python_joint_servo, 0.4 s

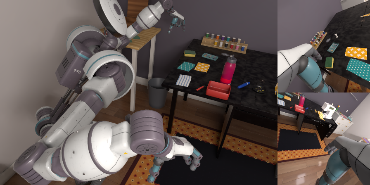R joints -38 35 116 111 111 -95 -29, 112 -732 1033, 0 0 -100, 100 0 0, 119, tips 21 -14 152, 30 130 154, 6 130 155. L joints 100 42 -23 86 47 -97 15, 885 412 1004, 0 0 -100, -100 0 0, 85, tips 21 14 152, 22 -129 153, 8 -54 94. Torso joints 268. Base. Camera -211 -1102 1643, 38 73 -56, 90 -43 5
right.servo_j([-0.662, 0.607, 2.024, 1.940, 1.942, -1.666, -0.507])
right.gripper.move(0.119)
right.move_thumb(0.021, -0.014, 0.152)
right.move_index(0.030, 0.130, 0.154)
right.move_middle(0.006, 0.130, 0.155)
left.servo_j([1.743, 0.729, -0.403, 1.509, 0.817, -1.701, 0.256])
left.gripper.move(0.085)
left.move_thumb(0.021, 0.014, 0.152)
left.move_index(0.022, -0.129, 0.153)
left.move_middle(0.008, -0.054, 0.094)
torso.move(0.268)
base.move(0.000, 0.000, 0.000)

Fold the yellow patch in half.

right.servo_j([-0.662, 0.609, 2.023, 1.939, 1.941, -1.665, -0.507])
left.servo_j([1.743, 0.690, -0.435, 1.499, 0.746, -1.694, 0.335])
left.gripper.move(0.074)
left.move_thumb(0.021, 0.007, 0.153)
left.move_index(0.022, -0.115, 0.155)
left.move_middle(0.008, -0.054, 0.093)
